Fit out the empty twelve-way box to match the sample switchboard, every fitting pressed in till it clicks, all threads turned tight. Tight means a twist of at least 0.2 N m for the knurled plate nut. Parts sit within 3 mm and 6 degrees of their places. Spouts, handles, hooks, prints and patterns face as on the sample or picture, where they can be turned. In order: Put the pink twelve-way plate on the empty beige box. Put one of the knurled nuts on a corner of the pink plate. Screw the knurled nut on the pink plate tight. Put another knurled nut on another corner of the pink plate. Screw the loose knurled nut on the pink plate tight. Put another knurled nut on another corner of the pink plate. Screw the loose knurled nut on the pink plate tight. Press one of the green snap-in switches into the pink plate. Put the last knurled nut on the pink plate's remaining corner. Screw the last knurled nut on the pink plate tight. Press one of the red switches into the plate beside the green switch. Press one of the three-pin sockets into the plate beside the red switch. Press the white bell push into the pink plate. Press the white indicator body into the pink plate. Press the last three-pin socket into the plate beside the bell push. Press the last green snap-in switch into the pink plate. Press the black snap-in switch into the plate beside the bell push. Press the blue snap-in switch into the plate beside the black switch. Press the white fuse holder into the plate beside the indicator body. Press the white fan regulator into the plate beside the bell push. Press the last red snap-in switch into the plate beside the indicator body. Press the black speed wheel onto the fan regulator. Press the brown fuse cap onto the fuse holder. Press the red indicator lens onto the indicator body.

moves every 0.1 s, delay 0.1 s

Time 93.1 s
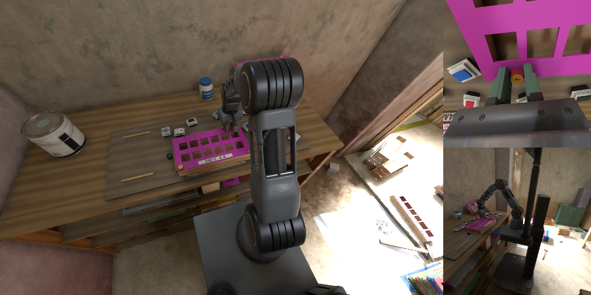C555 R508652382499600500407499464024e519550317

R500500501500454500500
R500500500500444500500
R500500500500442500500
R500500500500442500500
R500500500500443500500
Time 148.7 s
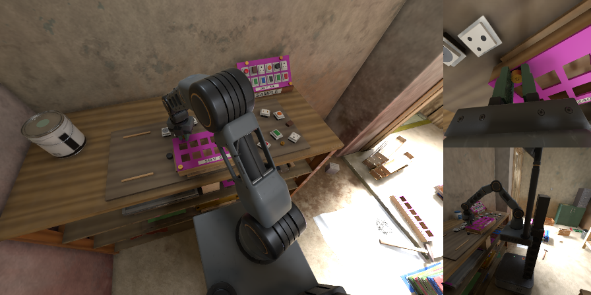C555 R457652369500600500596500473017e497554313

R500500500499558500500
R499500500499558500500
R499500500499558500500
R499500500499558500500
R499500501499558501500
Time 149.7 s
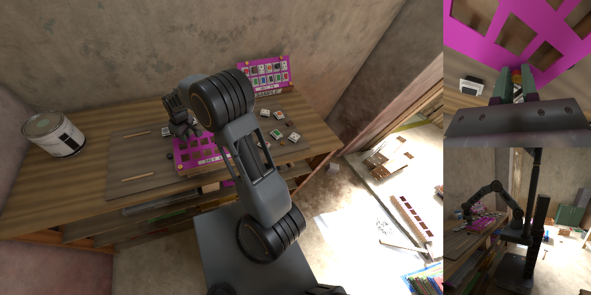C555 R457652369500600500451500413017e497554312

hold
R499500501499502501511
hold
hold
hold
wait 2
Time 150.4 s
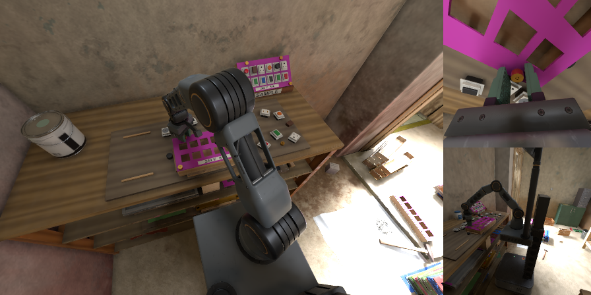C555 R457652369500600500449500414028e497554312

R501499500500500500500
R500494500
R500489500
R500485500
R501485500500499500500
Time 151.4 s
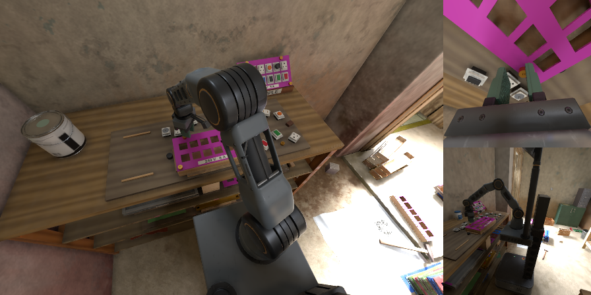C555 R464645370500600500475500403028e501550310

R542499504500452500500
R543500504500450500500
R544500505500449500500
R544500505501450500500
R544500504501449500500
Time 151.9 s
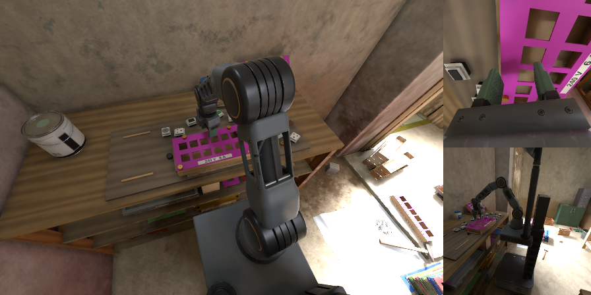C555 R488645372499600499561500421051e511546308

R544499504500449500500
R544500505500450499500
R544500505501450499500
R543500504500449500500
R543500504500449500500
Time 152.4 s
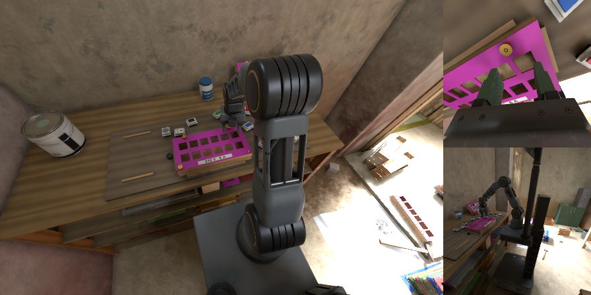C555 R512645373500600500600500503051e520544307

R544500505501450499500
R544500505501450499500
R543500505500449499500
R543501505500449499500
R544502504500449500500
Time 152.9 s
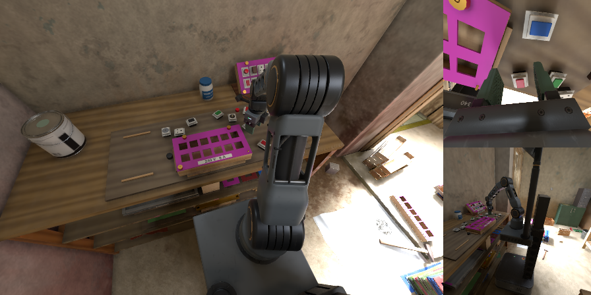C555 R536645375501600500555500583051e529545308

R544507504500450500500
R542512505501451500500
R539514505501454499500
R534514503501460499500
R524512502500472499500
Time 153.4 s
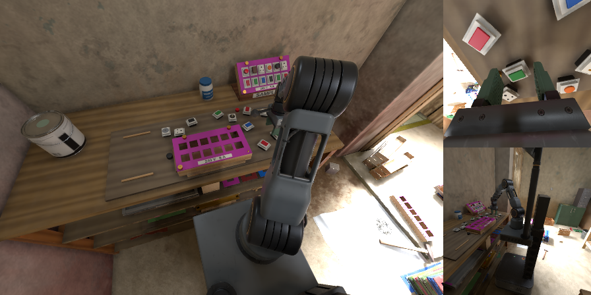C555 R558651377500600500469500595051e539548313

R514509502500483500500
R506505501500492500500
R501502500
hold
hold
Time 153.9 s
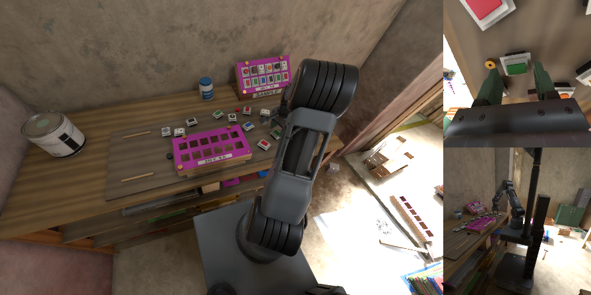C555 R564654378500600500449500586051e542551316

R500500500
hold
R500501500
R500504500
R500507500
R500510500
R500510500
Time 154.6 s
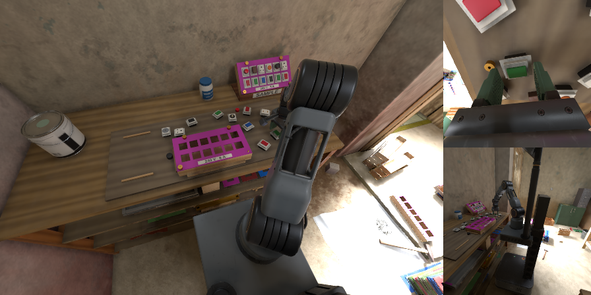C555 R564656378500600500449500586051e543552316

R500507500
R500504500500500500460
R500502500500500500460
R500501500500500500460
hold
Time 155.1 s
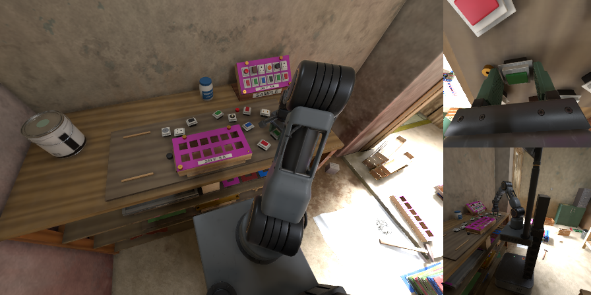C555 R564659378500600500449500586051e543553318

hold
R500499500500500500460
hold
hold
R500499500
R499494500
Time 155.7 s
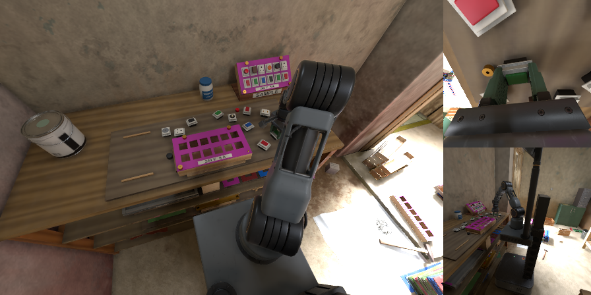C555 R564659378500600500449500586036e543553318

R496487498500501500500
R486479494500502500500
R473473489500504500500
R458471483500506500500
R447474478500507500500
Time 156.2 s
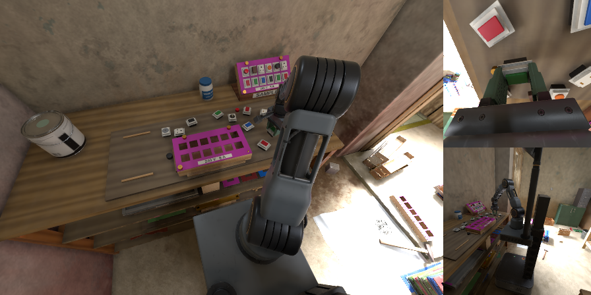C555 R555649374500600501453499588036e539548312

R441481475499508500500
R439488474499508501500
R438494474499508501500
R440499475500508501500
R447504477500507501500
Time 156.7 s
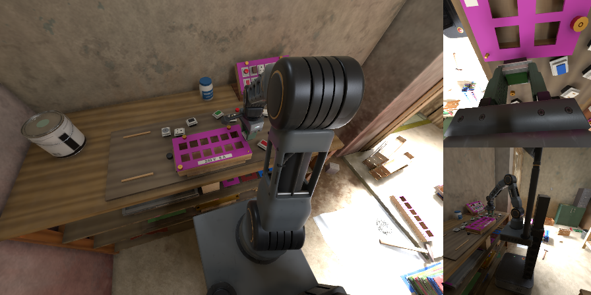C555 R523641362501600501466500594036e526539297

R457508481499506501500
R472510488499504500500
R485510495500502500500
R494508498
hold
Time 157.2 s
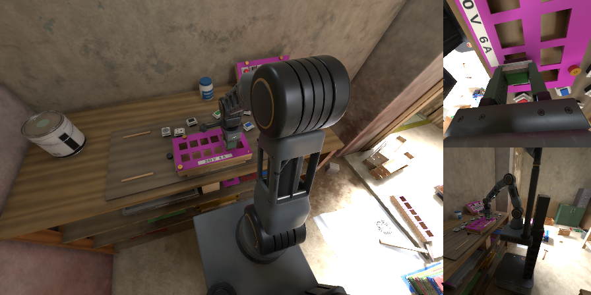C555 R506646355501600501474500596036e521538294

R500501500
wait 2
R500501500
R500503500500501500500
R500506500
R500509500
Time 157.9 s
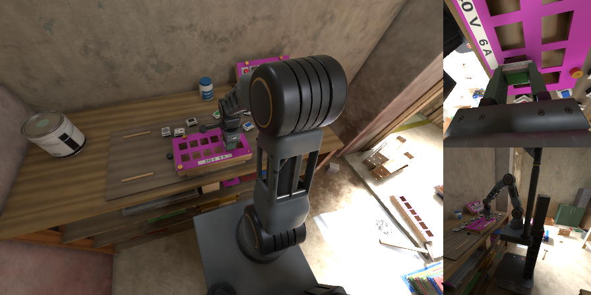C555 R506647355501600501474499597036e520539295

R500510500
R500506500
hold
hold
hold
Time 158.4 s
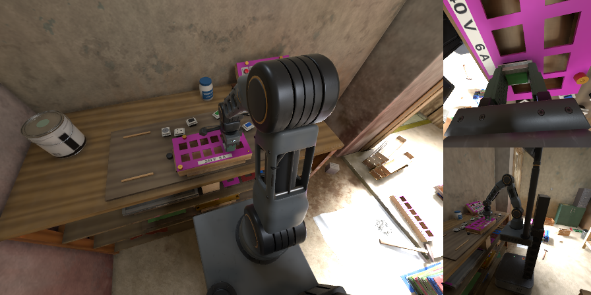C555 R506650355501600501474499597036e520540298

R500505500
R500511500
R500514501
R500518501
hold
